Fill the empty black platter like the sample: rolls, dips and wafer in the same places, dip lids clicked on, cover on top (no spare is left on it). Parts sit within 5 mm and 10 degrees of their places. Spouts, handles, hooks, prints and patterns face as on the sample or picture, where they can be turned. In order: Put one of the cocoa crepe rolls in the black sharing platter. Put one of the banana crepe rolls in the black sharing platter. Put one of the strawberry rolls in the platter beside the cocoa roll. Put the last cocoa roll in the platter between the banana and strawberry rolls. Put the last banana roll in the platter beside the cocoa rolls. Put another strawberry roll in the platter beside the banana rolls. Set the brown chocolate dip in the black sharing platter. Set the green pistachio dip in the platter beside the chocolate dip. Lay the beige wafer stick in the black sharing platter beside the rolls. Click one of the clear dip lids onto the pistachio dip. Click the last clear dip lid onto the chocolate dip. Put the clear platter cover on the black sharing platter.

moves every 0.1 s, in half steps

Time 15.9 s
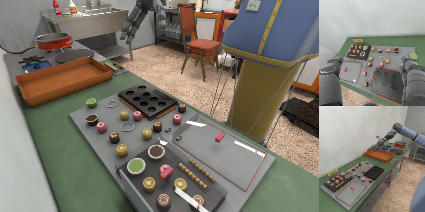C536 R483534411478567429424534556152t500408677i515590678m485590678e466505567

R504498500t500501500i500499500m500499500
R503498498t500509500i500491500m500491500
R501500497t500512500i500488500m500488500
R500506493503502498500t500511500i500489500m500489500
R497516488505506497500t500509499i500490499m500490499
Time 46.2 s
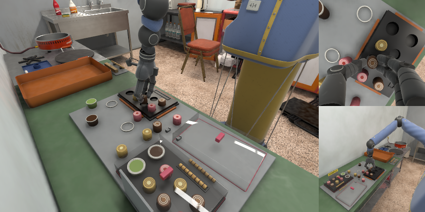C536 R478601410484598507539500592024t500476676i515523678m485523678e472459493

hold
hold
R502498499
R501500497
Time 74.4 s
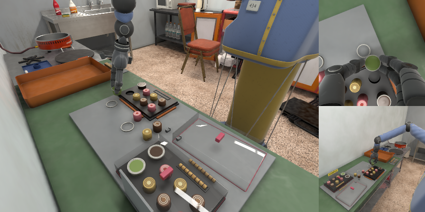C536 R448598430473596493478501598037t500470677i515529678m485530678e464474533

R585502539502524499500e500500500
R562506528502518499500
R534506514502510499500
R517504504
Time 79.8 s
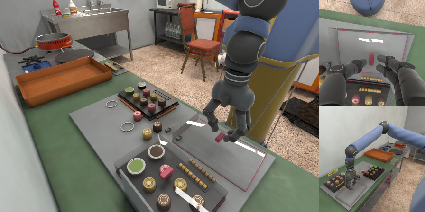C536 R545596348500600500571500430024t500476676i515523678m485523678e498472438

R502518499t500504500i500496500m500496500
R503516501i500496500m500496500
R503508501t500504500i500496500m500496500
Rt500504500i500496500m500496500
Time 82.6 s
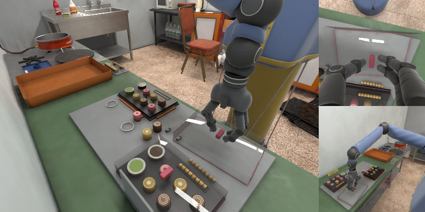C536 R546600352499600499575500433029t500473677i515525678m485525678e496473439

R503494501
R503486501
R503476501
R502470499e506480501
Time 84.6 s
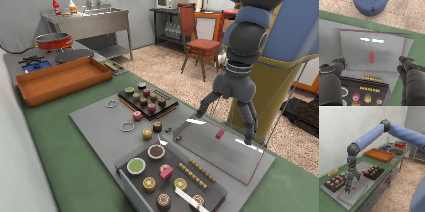C536 R546592352499600499575500433152t500412678i515587679m485587679e497468440

Ri500503499m500503499
Rt500503500i500497500m500497500
R503490501t500513500i500488500m500488500
R503480501t500513500
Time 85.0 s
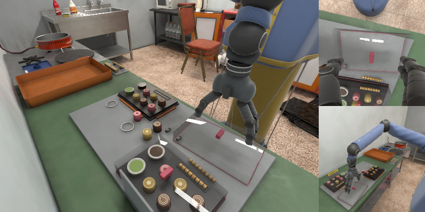C536 R546591352499600499575500433149t500413677i515585679m485585679e497467441

R503458501t500511499i500490499m500490499
R502444499t500507500i500490500m500490500
R502446499t500506500i500489500m500489500
R502462496t500506500i500488500m500488500
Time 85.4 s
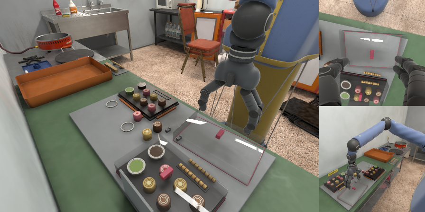C536 R546582352499600499575500433123t500425677i515571678m485571678e497462443

R493482485t500506500i500496500m500496500
R482494471t500507500i500496500m500496500e513496487
R466500448t500498500i500499500m500499500
R449498428500502500500t500499501i500495500m500495500
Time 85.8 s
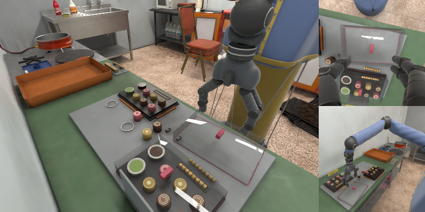C536 R542579346499600499575500434110t500432677i515565678m485565678e500461440

R444498420502504499500t500503500i500498500m500499500
R445498421t500503500i500499500
R460498438t500506500i500497500m500497500e533512461
R475502459t500501500i500499500m500499500e524508474
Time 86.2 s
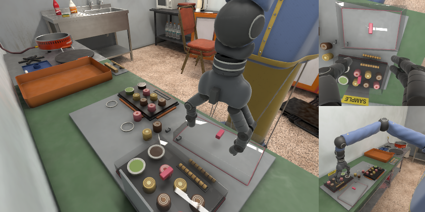C536 R530580330501600501573500432106t500433677i515562678m485563678e507464432

R488514481t500504500i500498500m500497500
R496530493t500501500i500502500m500502500
R500556500
R501578502m500502500
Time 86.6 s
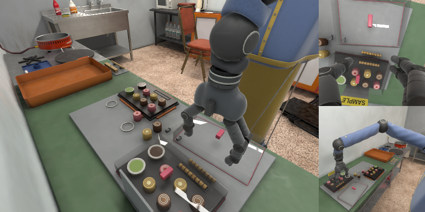C536 R528587327500600501573500432104t500435677i515562678m485562678e507468429

R503582501
R504572500e499546487
R504546500
R503520501
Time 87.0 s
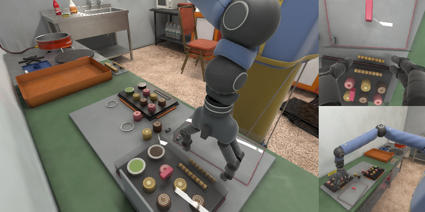C536 R528602327500600501574500432105t500435677i515563678m485563678e507477427

R502506503
hold
hold
hold
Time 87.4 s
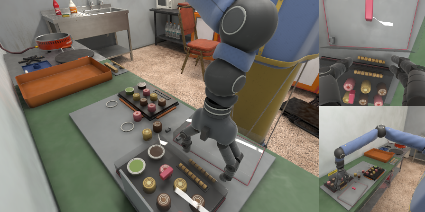C536 R528603328500600500574500432105t500435677i515563678m485563678e506478427

R502500499500502500500
R500502500
R501510502
R501518502498502501500
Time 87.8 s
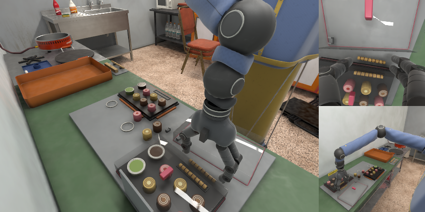C536 R528605328500600500573500431105t500435677i515563678m485563678e506479427

R501524502
R501526502t500505500i500496500m500496500
R502522499t500513500i500488500m500488500
R504516500
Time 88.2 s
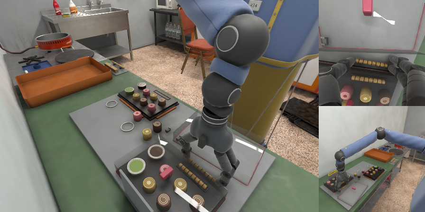C536 R527610327500600500572500431091t500443677i515556678m485556678e506483427

R503508501t500501500i500499500m500499500
Rt500498500i500503500m500502500
hold
Rt500502500i500500499m500499500
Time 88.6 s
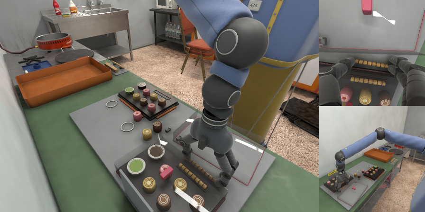C536 R528611327500600500572500431093t500442677i515556678m485557678e506484426

Ri500499500m500498500
hold
Ri500499500m500497500
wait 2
Rt500502499
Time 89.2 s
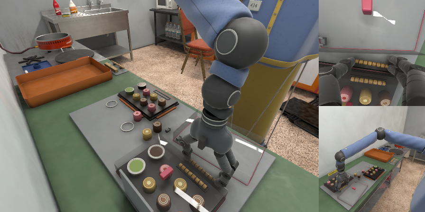C536 R528611328500600499572500431091t500443677i515555678m485557678e506484426

R503500501
Ri500499500m500497500
Rt500503500m500496500
Ri500498500
hold
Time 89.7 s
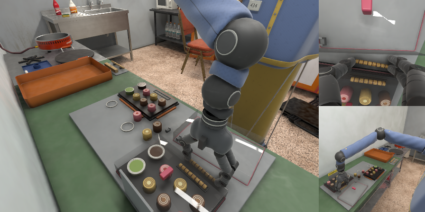C536 R528611328500600499572500431089t500444676i515553678m485557678e506484426

hold
hold
R501490502
R501478502
R503456501
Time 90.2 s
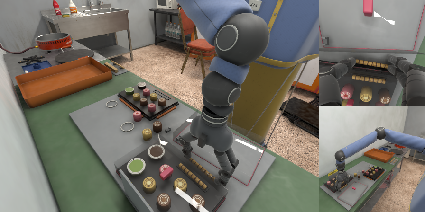C536 R527609328499600499572500431088t500444676i515553678m485556678e505483427

R502438503e505462504
R498438515
R494448532
R484472559
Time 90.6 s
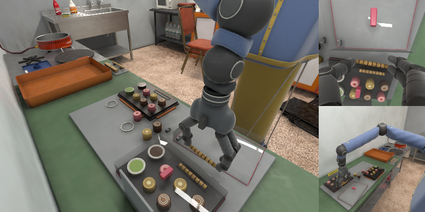C536 R526597332499600499572500431088t500444676i515553678m485556678e503474431

R476488583
R473498601502498499500e438488575
R471498609e438488583
R472498611e440490586
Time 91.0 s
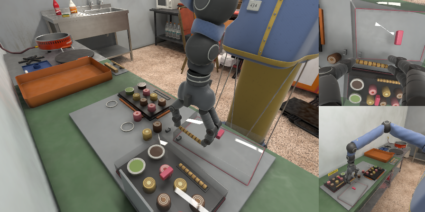C536 R520597354499600499573500432088t500444676i515553678m485556678e490471448

R472498611e442492592
R469496610e448492591
R471498609e452494593
R471500609e456494593
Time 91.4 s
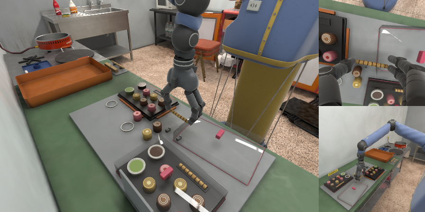C536 R514597378499600499573500432088t500444676i515553678m485556678e479468468

R472500611e460496595
R471496609502498499500e465494596
R471498609
R470498612
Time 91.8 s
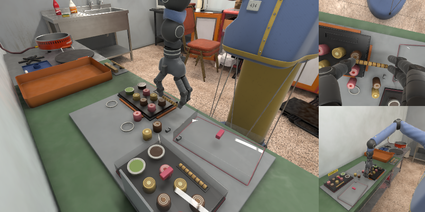C536 R507597402500600499574499432088t500444676i515553678m485556678e471466491

R471500609e475502605
R472500604e482498600
R476502595
R482518574
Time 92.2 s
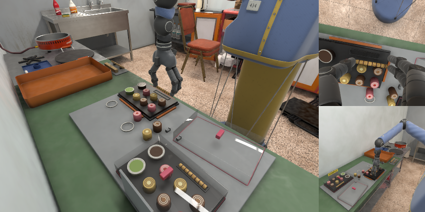C536 R501598424500600499574499432088t500444676i515553678m485556678e466466514

R488532552
R493530528
R499520510
hold
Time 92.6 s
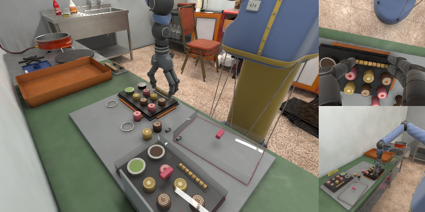C536 R500604430500600500574500432088t500444676i515553678m485556678e464471520

hold
hold
R503500501
R503502501
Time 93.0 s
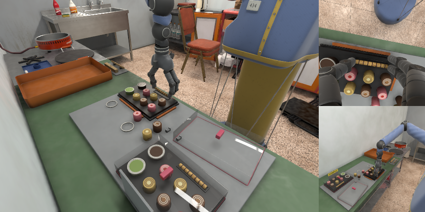C536 R500604430500600500574500432088t500444676i515553678m485556678e464471520

R503506501
R503510501500502500500
R502510499t500501500m500499500
R502506499t500499500i500501500m500501500
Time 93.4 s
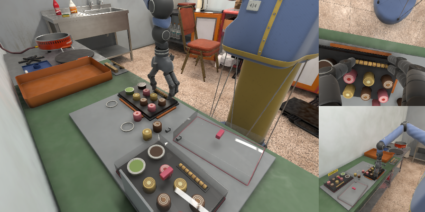C536 R500607430500600500573500432088t500444676i515553678m485557678e464473519

Rt500498500i500503500m500502500
Rt500496500i500504500m500504500
Rt500495500i500505500m500505500
R502500499t500494500i500506500m500506500
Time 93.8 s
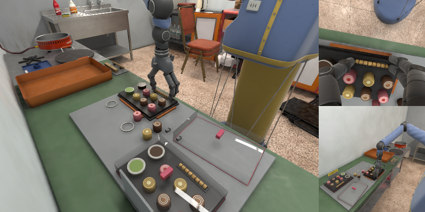C536 R500607430500600500573500432096t500440676i515557678m485560678e464473519

Rt500496500e502494496
Rt500498500m500502500
R504494500
R504486500m500498500
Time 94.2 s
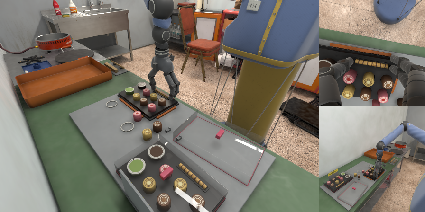C536 R500606430500600500573500432102t500437676i515561678m485563678e464472519

R496472490
R487458480501498502500
R473456460t500509500i500491500m500492500
R459466436500498500500t500512500i500488500m500488500
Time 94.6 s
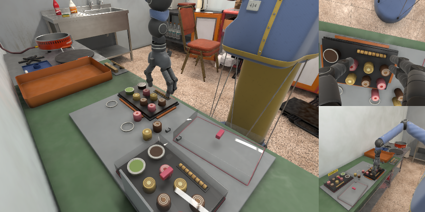C536 R495599424500600500574500433094t500441676i515557678m485558678e465468517

R448482419500496500500i500488500m500488500e506496449
R441494412500494500500t500507500i500488494m500488496e508502436
R437498409t500504500i500488489m500488490e509508431
R437498409499496503500t500508493i500493493m500492493e511510430
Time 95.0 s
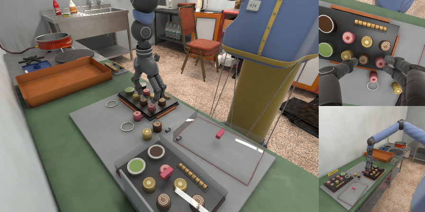C536 R482598405501600501576500435068t500450676i515540670m485542672e467467504

R438496407499496503500t500510489i500497494m500495493e513510426
R439498408498496501500t500503500i500499499m500499499e517510421
R442498413498496501500t500500499i500499497m500499497
R447498422499496503500t500502497i500501500m500501500
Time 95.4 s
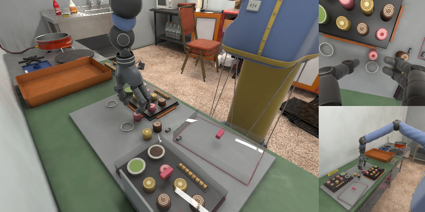C536 R468598386501600501578499437060t500456672i515538667m485539668e471469487

R460498438499496503500t500503498i500499500m500499500
R475498459t500501497i500501500m500500499
R487506480t500500499i500499500m500499500
R496520493t500501499i500499499m500499499
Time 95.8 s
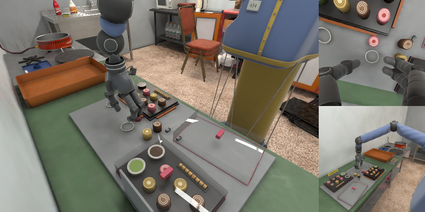C536 R463599378501600501579500439057t500459668i515539667m485539667e474471478

R500536500t500501498i500500499m500500499
R503552501t500500498
R503550501i500501500e496534490
R503534501t500500499e499522491
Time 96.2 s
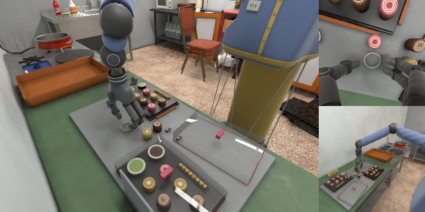C536 R462609378500600501579500438056t500460666i515539666m485539667e473477477

R503512498
R504502500
hold
hold
hold
